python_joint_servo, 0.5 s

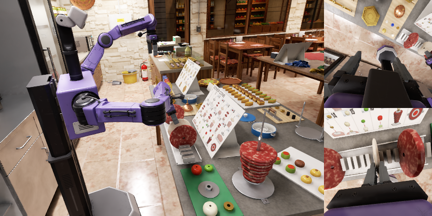R joints 95 44 81 112 42 98 55, 521 -150 137, 33 -8 -94, -25 -97 0, 13. L joints 146 11 7 45 32 -127 42, 577 318 457, 0 0 -100, 0 -100 0, 94. Torso joints 697. Base. Camera 85 -1065 693, 33 85 -42, 92 -39 -6
right.servo_j([1.667, 0.774, 1.413, 1.956, 0.736, 1.704, 0.955])
right.gripper.move(0.013)
left.servo_j([2.541, 0.188, 0.130, 0.777, 0.552, -2.213, 0.741])
left.gripper.move(0.094)
torso.move(0.697)
base.move(0.000, 0.000, 0.000)

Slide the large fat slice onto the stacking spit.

right.servo_j([1.657, 0.771, 1.409, 1.949, 0.728, 1.695, 0.966])
right.gripper.move(0.000)
left.servo_j([2.541, 0.188, 0.130, 0.776, 0.552, -2.214, 0.741])
